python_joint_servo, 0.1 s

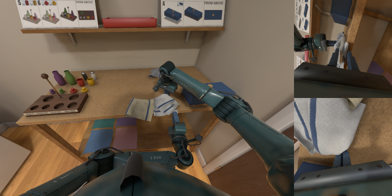R joints 66 23 -59 73 -133 101 84, 594 -190 64, 19 -18 -96, 71 70 1, 3. L joints 37 -13 -94 76 -52 -84 3, 434 -192 48, 99 -15 0, 0 0 -100, 26. Torso joints 301. Base. Head -6 41. Camera 113 -8 476, 75 -7 -66, -10 -100 0
right.servo_j([1.155, 0.397, -1.024, 1.280, -2.327, 1.763, 1.460])
right.gripper.move(0.003)
left.servo_j([0.653, -0.232, -1.640, 1.324, -0.909, -1.463, 0.058])
left.gripper.move(0.026)
torso.move(0.301)
base.move(0.000, 0.000, 0.000)
head.move(-0.099, 0.722)

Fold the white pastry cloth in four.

right.servo_j([1.155, 0.397, -1.024, 1.280, -2.328, 1.763, 1.461])
right.gripper.move(0.002)
left.servo_j([0.648, -0.226, -1.644, 1.339, -0.914, -1.473, 0.054])
head.move(-0.096, 0.722)
